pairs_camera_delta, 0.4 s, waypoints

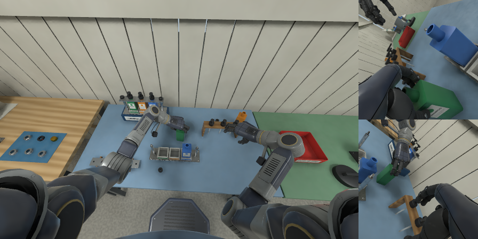R 273 84 654, -9 30 95, -73 -67 14, 70, tips 15 4 124, 24 89 125, 7 89 125, -10 40 66, -21 39 59. L 9 67 824, 22 37 90, -96 -10 28, 47, tips 15 -17 124, 24 -78 125, 6 -78 125, -10 -43 57, -22 -40 52. Base. Camera 798, 0 -61 -80

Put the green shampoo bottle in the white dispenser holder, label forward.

R: position x=+0 y=-1 z=+0 rotation rx=-0.3 ry=-0.2 rz=+0.0 grip=+1 thumb thumb_x=+0 thumb_y=+0 thumb_z=+0 index index_x=+0 index_y=+1 index_z=+0 middle middle_x=+0 middle_y=+1 middle_z=+0 ring ring_x=+0 ring_y=+0 ring_z=+0 little little_x=+0 little_y=+0 little_z=-1 | L: position x=+0 y=-13 z=-19 rotation rx=-0.2 ry=-4.4 rz=-4.8 grip=-15 thumb thumb_x=+3 thumb_y=-32 thumb_z=-9 index index_x=-1 index_y=+17 index_z=-3 middle middle_x=+0 middle_y=+18 middle_z=-5 ring ring_x=+0 ring_y=+0 ring_z=-1 little little_x=+0 little_y=+0 little_z=+0 | base forward=+1 left=+0 turn_left=+0.0
